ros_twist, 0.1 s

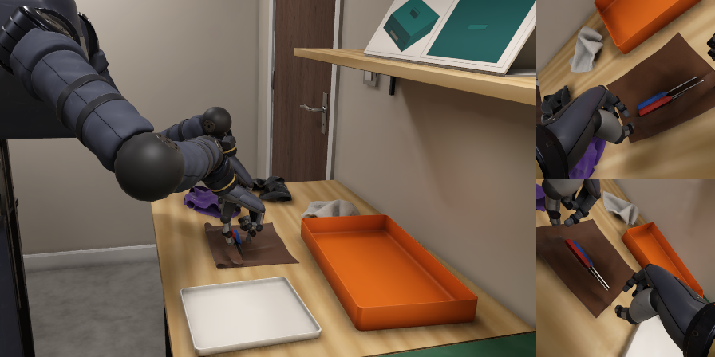R 430 -125 68, -7 -2 -100, 94 34 -8, 18, tips 15 23 124, 15 70 126, 6 43 74, -10 40 66, -22 39 60. L 430 72 67, -37 -4 -93, -93 -6 37, 3, tips 16 -32 123, 16 -59 124, 6 -43 73, -10 -41 65, -21 -39 58. Base. Camera 265 -1173 520, 20 94 -28, 98 -20 2

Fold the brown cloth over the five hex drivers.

right_twist: {linear: {x: -0.010, y: 0.006, z: -0.035}, angular: {x: 0.00, y: 0.07, z: 0.10}}
right_gripper: {position: 0.018}
right_thumb: {thumb_x: 0.000, thumb_y: 0.000, thumb_z: 0.000}
right_index: {index_x: 0.000, index_y: 0.000, index_z: 0.000}
right_middle: {middle_x: 0.000, middle_y: 0.000, middle_z: 0.000}
right_ring: {ring_x: 0.000, ring_y: 0.000, ring_z: 0.000}
right_little: {little_x: 0.000, little_y: 0.000, little_z: 0.000}
left_twist: {linear: {x: -0.003, y: -0.004, z: -0.024}, angular: {x: 0.02, y: 0.26, z: 0.12}}
left_gripper: {position: 0.012}
left_thumb: {thumb_x: 0.005, thumb_y: 0.002, thumb_z: 0.009}
left_index: {index_x: 0.000, index_y: 0.000, index_z: 0.000}
left_middle: {middle_x: 0.000, middle_y: 0.000, middle_z: 0.000}
left_ring: {ring_x: 0.000, ring_y: 0.000, ring_z: 0.000}
left_little: {little_x: 0.000, little_y: 0.000, little_z: 0.000}
cmd_vel: {linear: {x: 0.000, y: 0.000}, angular: {z: 0.00}}
